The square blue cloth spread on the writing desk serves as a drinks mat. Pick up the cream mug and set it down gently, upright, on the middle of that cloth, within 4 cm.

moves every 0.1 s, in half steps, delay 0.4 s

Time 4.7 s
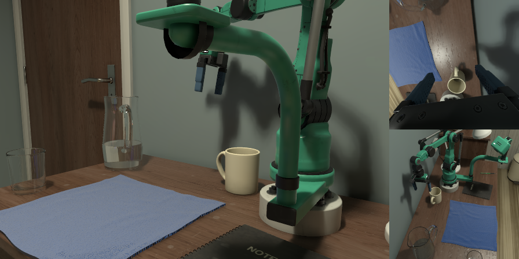C509 R509506445486599499562510578076

hold
R505506496502496501500
R515516490506490506490
R524526481510482507500
R531534476512474511490
R533538472513470514500
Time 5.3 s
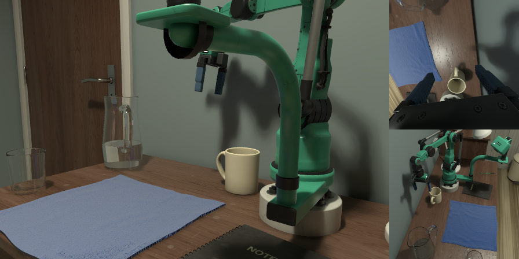C509 R509506445486599499562510578076

R533540472515468515491
R531540471514468516500
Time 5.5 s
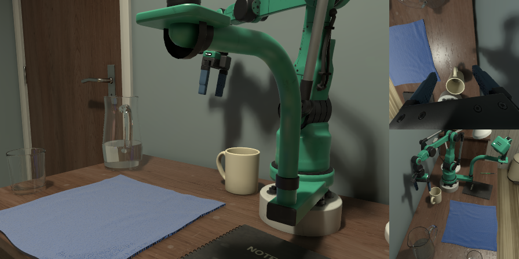C509 R511508444483599501558509581066

R530542473512468516497
R529544475509468516500
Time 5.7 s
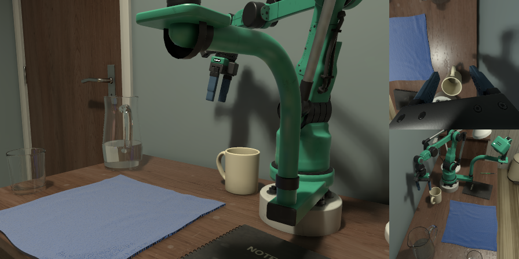C509 R513511442480598503551508586056

R528546474509470516500
R524544477509474514500
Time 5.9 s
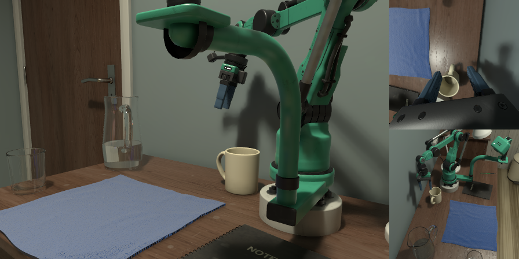C509 R518516438473596506538505592047

R519540481506482510500
R514530487502488505500
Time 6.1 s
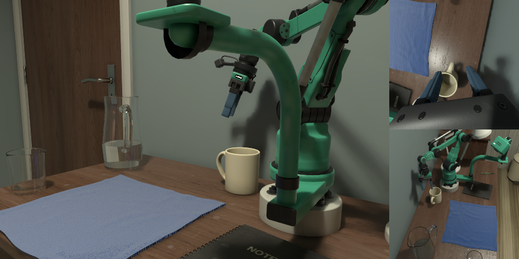C509 R520519436468595506530504595044

R508518493
R505510498
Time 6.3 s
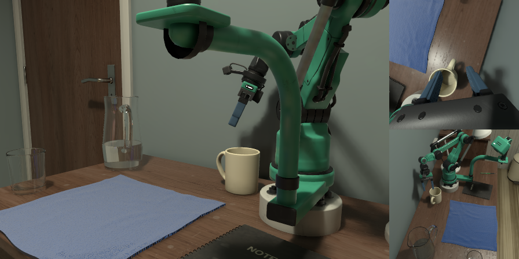C509 R524525432460592506516501599044

hold
R500502500
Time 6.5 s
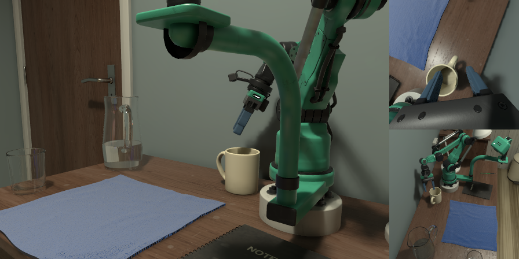C509 R526529431457590505511500599044

hold
hold
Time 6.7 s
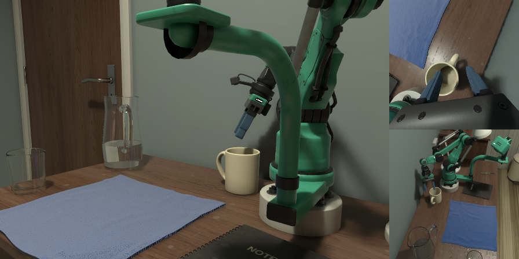C509 R526531430456590504509500600044

R500504500
R500522500
R500542500500500500490
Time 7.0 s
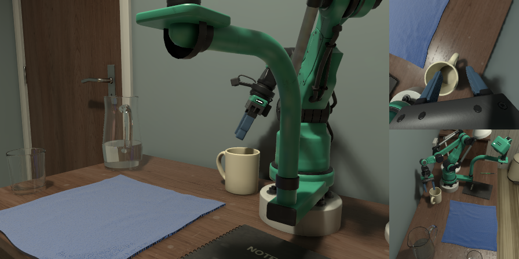C509 R527531430457590504509500600044

R500550500
R500548500500500500485
R500538500
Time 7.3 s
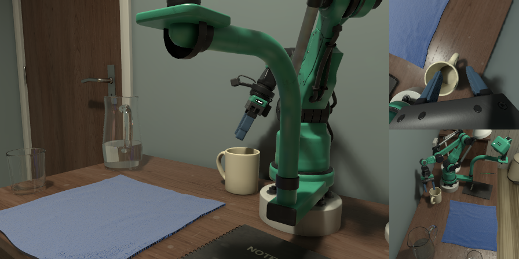C509 R527532430457590504509500600044

R500528500
R500514500
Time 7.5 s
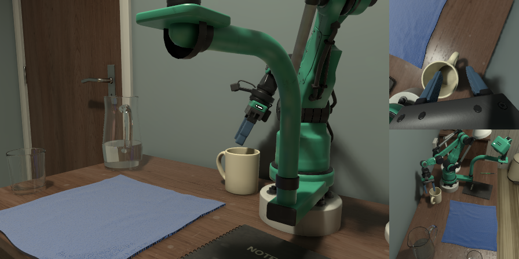C509 R526536430457590504509500600044

hold
R500500500
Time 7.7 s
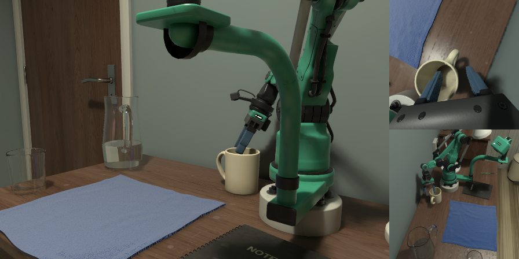C509 R526541430457590504509500600044

R500500500500500500471
hold
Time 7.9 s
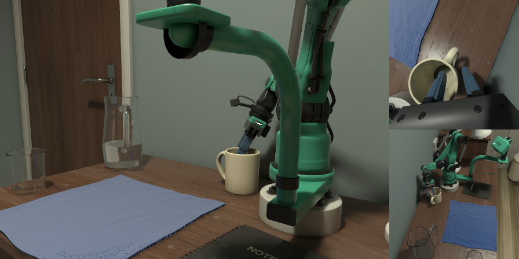C509 R526544430456590504509500600029

hold
hold
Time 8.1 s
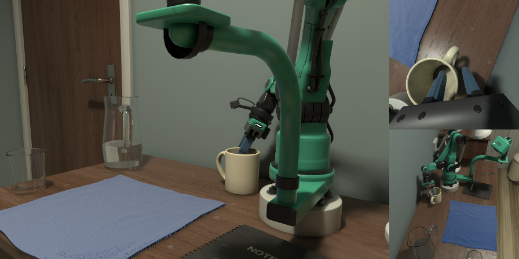C509 R526545430457590504509500600029

hold
hold
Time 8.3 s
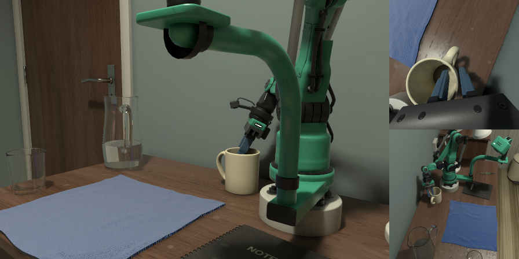C509 R526545430457590504509500600009

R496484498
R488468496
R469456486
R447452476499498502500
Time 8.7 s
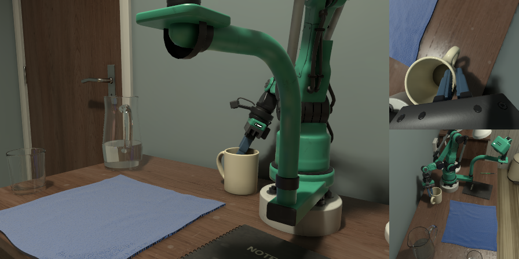C509 R526545430457590504509500600008

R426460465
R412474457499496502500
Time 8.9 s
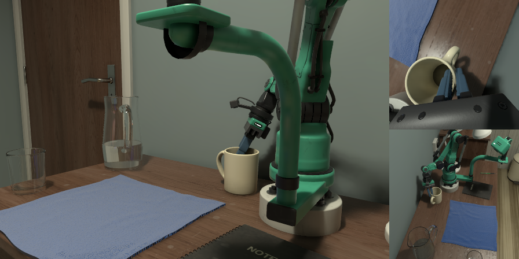C509 R526544430457590504509500600008

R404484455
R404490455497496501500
